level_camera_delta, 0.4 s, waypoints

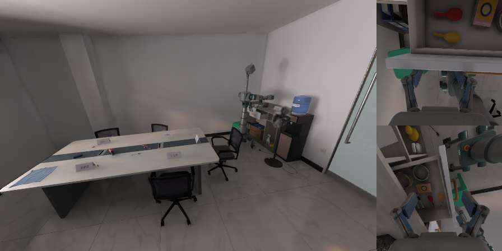R 1663 784 2938, -1 100 0, -100 -1 4, 96. L 1579 911 3158, 25 97 5, 15 1 -99, 73. Base. Camera 1026, -2 36 93, 100 6 0

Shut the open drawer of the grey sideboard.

R500501500501500500500 L580500510501500492499 B500500499
